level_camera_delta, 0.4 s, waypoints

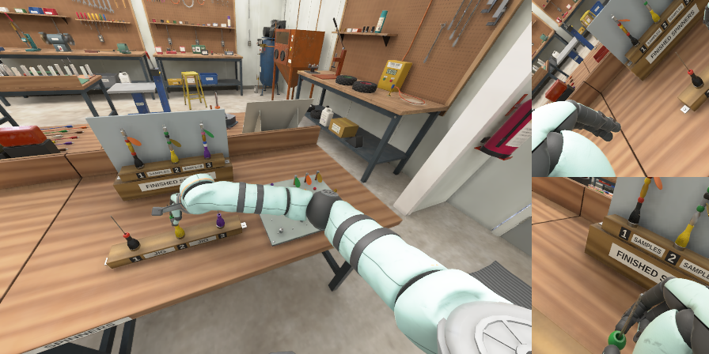R -253 439 326, -39 90 -21, -46 0 89, 7, tips 15 24 91, 15 51 92, 5 36 57. L -457 233 -2, 0 100 0, 34 0 -94, 81, tips 13 10 103, 18 -89 104, 3 -90 105. Base. Head -20 32. Camera 550, 3 63 77, 100 -5 0

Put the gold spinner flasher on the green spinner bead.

R538439521500503500509t500496500i499508499m500500504 B500500500
